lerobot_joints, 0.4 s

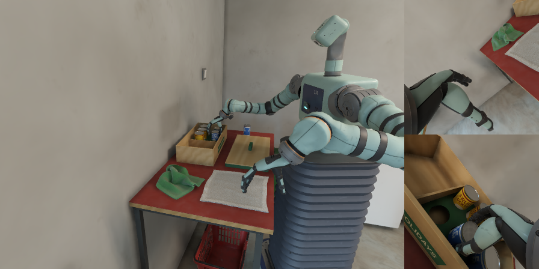R joints 16 52 -12 107 59 -84 58, 481 -367 73, 0 0 -100, 99 -12 0, 54, tips 13 5 105, 18 72 106, 3 72 105. L joints -7 79 19 109 103 -76 23, 406 471 212, 0 0 -100, -98 20 0, 81, tips 13 10 103, 18 -89 104, 3 -90 105. Torso joints 317. Base. Camera 577 1002 564, -1 -94 -34, -100 1 0
{"right_j1.pos": 15.5, "right_j2.pos": 51.8, "right_j3.pos": -11.7, "right_j4.pos": 106.7, "right_j5.pos": 59.1, "right_j6.pos": -84.1, "right_j7.pos": 57.7, "right_grip.pos": 67, "right_thumb_x.pos": 12.9, "right_thumb_y.pos": 4.9, "right_thumb_z.pos": 104.8, "right_index_x.pos": 17.8, "right_index_y.pos": 71.7, "right_index_z.pos": 105.6, "right_middle_x.pos": 2.9, "right_middle_y.pos": 71.6, "right_middle_z.pos": 105.3, "left_j1.pos": -7.0, "left_j2.pos": 79.0, "left_j3.pos": 18.9, "left_j4.pos": 108.7, "left_j5.pos": 102.9, "left_j6.pos": -76.2, "left_j7.pos": 23.2, "left_grip.pos": 100, "left_thumb_x.pos": 12.8, "left_thumb_y.pos": 10.4, "left_thumb_z.pos": 103.3, "left_index_x.pos": 17.8, "left_index_y.pos": -89.1, "left_index_z.pos": 104.2, "left_middle_x.pos": 3.5, "left_middle_y.pos": -89.6, "left_middle_z.pos": 105.2, "t1.pos": 317.5, "forward.pos": 0.0, "left.pos": 0.0, "turn_left.pos": 0.0}

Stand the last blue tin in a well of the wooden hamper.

{"right_j1.pos": 17.1, "right_j2.pos": 54.7, "right_j3.pos": -10.0, "right_j4.pos": 110.0, "right_j5.pos": 64.6, "right_j6.pos": -89.4, "right_j7.pos": 61.0, "right_grip.pos": 67, "right_thumb_x.pos": 12.5, "right_thumb_y.pos": 5.8, "right_thumb_z.pos": 104.8, "right_index_x.pos": 17.7, "right_index_y.pos": 71.5, "right_index_z.pos": 105.5, "right_middle_x.pos": 3.0, "right_middle_y.pos": 71.4, "right_middle_z.pos": 105.3, "left_j1.pos": -7.0, "left_j2.pos": 79.0, "left_j3.pos": 18.9, "left_j4.pos": 108.7, "left_j5.pos": 102.9, "left_j6.pos": -76.2, "left_j7.pos": 23.1, "left_grip.pos": 100, "left_thumb_x.pos": 12.8, "left_thumb_y.pos": 10.4, "left_thumb_z.pos": 103.3, "left_index_x.pos": 17.8, "left_index_y.pos": -89.1, "left_index_z.pos": 104.2, "left_middle_x.pos": 3.5, "left_middle_y.pos": -89.6, "left_middle_z.pos": 105.2, "t1.pos": 317.5, "forward.pos": 0.0, "left.pos": 0.1, "turn_left.pos": 0.0}
